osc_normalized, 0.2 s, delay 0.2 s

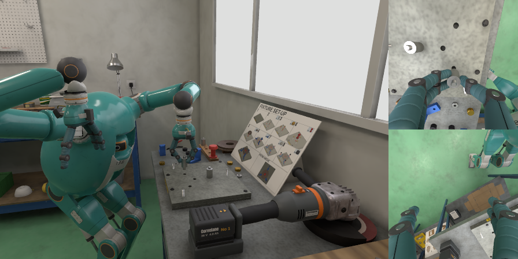R 257 -399 207, 0 0 -100, 0 100 0, 126, tips 0 -75 146, 12 74 147, -12 74 147. L 467 -97 90, 0 0 -100, -88 -47 0, 13, tips 0 19 144, 12 -11 146, -12 -12 146. Base. Camera 747 -957 455, -26 93 -26, 96 26 -1

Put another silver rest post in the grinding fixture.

[0.000, 0.000, 0.000, 0.000, 0.000, 0.000, -1.00, 0.000, 0.000, 0.000, 0.000, 0.000, 0.000, 0.000, 0.000, 0.000, -0.005, 0.003, -0.010, 0.000, 0.000, 0.000, 1.00, 0.000, 0.000, 0.000, 0.000, 0.000, 0.000, 0.000, 0.000, 0.000, 0.000, 0.000, 0.000]
